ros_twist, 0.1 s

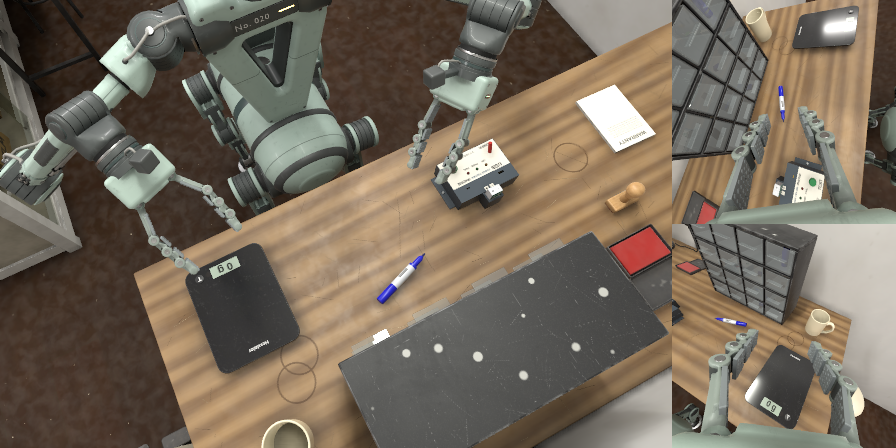R 547 -262 273, 77 31 -55, 36 -93 -3, 76. L 567 113 227, 40 -54 -74, -90 -40 -19, 44. Camera 845 -171 927, -34 13 -93, 45 89 -4

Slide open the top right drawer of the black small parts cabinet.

right_twist: {linear: {x: 0.172, y: 0.128, z: 0.055}, angular: {x: -0.04, y: 0.33, z: -0.30}}
right_gripper: {position: 0.076}
left_twist: {linear: {x: 0.117, y: -0.072, z: -0.158}, angular: {x: 0.12, y: 0.33, z: -0.07}}
left_gripper: {position: 0.044}
